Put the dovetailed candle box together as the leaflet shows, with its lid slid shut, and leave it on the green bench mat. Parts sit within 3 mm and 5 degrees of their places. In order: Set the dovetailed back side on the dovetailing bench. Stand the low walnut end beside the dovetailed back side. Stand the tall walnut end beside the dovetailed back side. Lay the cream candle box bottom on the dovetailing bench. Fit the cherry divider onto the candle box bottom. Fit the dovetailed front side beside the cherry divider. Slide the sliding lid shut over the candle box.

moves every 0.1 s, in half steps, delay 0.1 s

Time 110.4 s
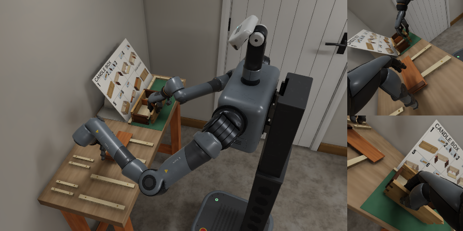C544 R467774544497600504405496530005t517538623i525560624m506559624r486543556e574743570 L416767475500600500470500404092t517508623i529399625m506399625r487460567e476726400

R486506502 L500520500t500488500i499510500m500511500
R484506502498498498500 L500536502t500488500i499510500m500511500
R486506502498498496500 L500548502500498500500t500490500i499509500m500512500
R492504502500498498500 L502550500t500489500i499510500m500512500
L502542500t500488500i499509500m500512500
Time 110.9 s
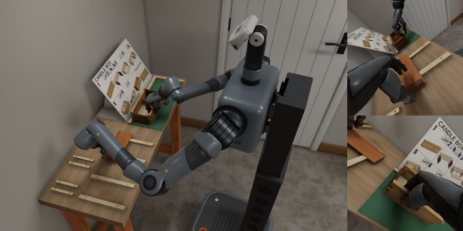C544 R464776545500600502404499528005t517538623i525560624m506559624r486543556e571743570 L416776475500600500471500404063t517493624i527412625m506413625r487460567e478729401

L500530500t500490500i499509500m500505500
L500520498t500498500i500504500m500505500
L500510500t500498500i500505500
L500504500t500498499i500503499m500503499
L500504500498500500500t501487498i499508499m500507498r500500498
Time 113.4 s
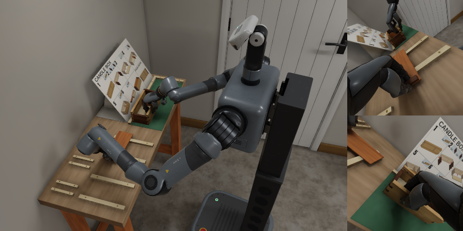C544 R460776546498600503404497528005t517538623i525559624m506559624r486543556e569742571 L416782475500600500471500404009t516468623i524443625m506443624r487460566e478730402

R498500504500498500500 Lt505467486r500500497
R496500502500496500500 Lt505468486r500500497
R494500502 Lr500500497
R492500500 Lr500500497
hold
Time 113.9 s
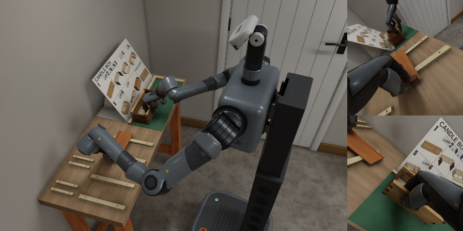C544 R460776547498600503404497526005t517538623i525559624m506559624r486543556e569742571 L416782475500600500471500404008t516467623i524443625m506442624r487460561e478730402

R498500500500500500500 Lr500499497
hold
hold
Lr500499499
hold
hold
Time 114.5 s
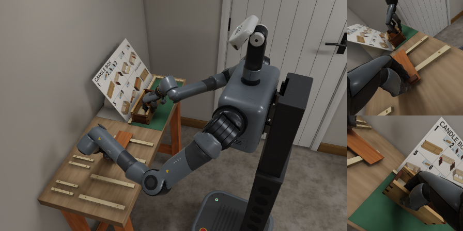C544 R460776547498600503404498526005t517537623i525559624m506558624r486543556e568742571 L416782475500600500471500404008t516467623i524443625m506442624r487458557e478730402

Ri499486494m500486492
Rt502513496i499493498m500493497 L500498500
Rt500499500i500501500m500499500 L500492500
Rm500501500 L500484500
Rt500499500i500502500m500502500 L500478500
Rt500499500i500502500m500503500 L502470502500502500500
Rt500498500i500503500m500504500 L506464504
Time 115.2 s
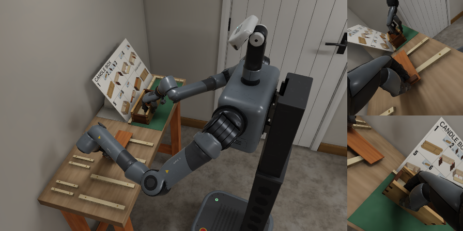C544 R459776547498600503404497526010t517534624i525560624m506560624r486543556e568742571 L416779475500600500471500404008t516467623i524443625m506442624r487458557e478729402

R500490500t500490499i501510500m500509500r500498504 L512464508502506498500
R502476500t500486499i501511500m500510500r500497506 L516468512504508498500
R502454500t500490500i501507501r500498507 L520476513504508498500
R508436502500500502500r500500506 L520486513502508498500
R530430499502500506500t500500501r500500504 L523492519502510500500
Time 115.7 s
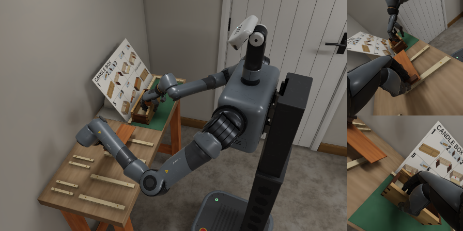C544 R460768547498600503404497526034t517521623i526572624m506571624r487540563e567740573 L420770478501600502465502406008t516467623i524443625m506442624r487458557e477728401

R556436500502502512500t500501500 L523494525504510500500
R580458502503502518500m500500501r500500501 L523494529504506498500
R592480501503502520500 L521494531502504498500
R590492499505502520500e616492503 L515498530
R578494498504502516500 L509500524
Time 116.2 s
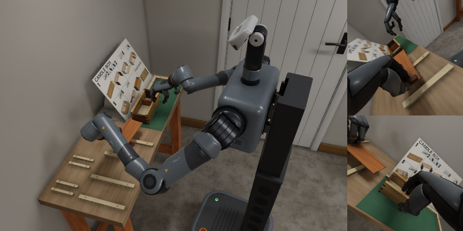C544 R478756547483598506406482528034t517522623i526572625m506572625r487540566e591739575 L426768485502600503459504409008t516467623i524443625m506442624r487458557e477729404

R556496498502502512500 L504502516
R534498499500500508500 L502502508
R514500500 L500500504
hold
hold
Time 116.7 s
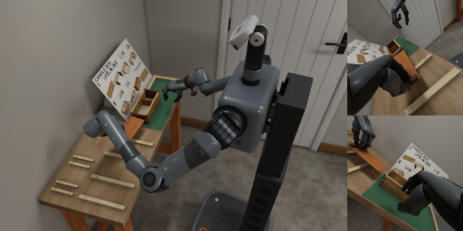C544 R488755547474596507408473528034t517522623i526572625m506572625r487540566e603737574 L427769488502600504459504409008t516467623i524443625m506442624r487458557e476729406

hold
hold
L504500504
L504498510500502500500
L504498514498502500500
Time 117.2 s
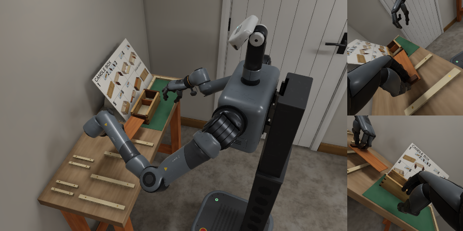C544 R488755547475597507408474528034t517522623i526572625m506572625r487540566e603737574 L427769489502600503459504409008t516467623i524443625m506442624r487458557e476729406

L504498514
hold
L502498502
hold
hold
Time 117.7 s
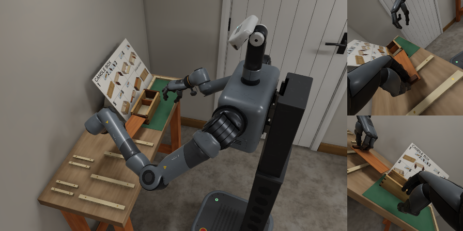C544 R488755547475597507408474528034t517522623i526572625m506572625r487540566e603737574 L428768491502600503459503409008t516467623i524443625m506442624r487458557e476729407

hold
L502502510
L505502520
L503502520
L498504516
L500504510500496500500
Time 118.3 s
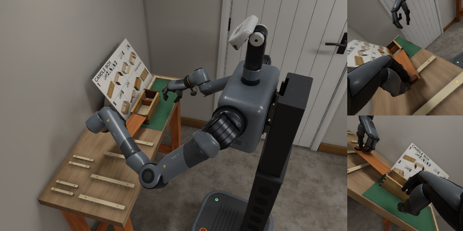C544 R488755547475597507408474528034t517522623i526572625m506572625r487540566e603737574 L428769494502600502459503409008t516467623i524443625m506442624r487458557e475730409

L506500504500490500500
L514500500500488500500
L518500499500490500500
L518498505500490500500
L516498510500492500500
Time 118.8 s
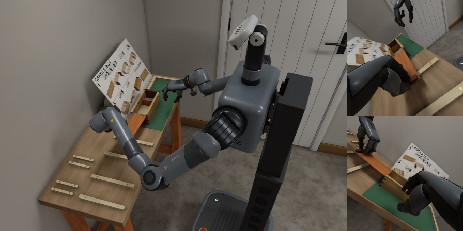C544 R488755547475597507408474528034t517522623i526572625m506572625r487540566e603737574 L431769496502600502466503406008t516467623i524443625m506442624r487458557e477731408

L514500512502494500500
L512500514
L508500508500498500500
hold
L500500500
